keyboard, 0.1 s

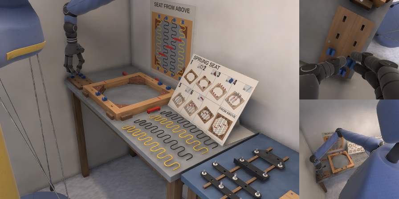R -452 611 1619, 0 100 1, -57 0 -82, 11, tips 0 -18 176, 15 13 176, -15 19 178. Base. Camera 696, 0 45 89, 100 0 0

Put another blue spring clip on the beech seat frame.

> d13 r6 s18 x11
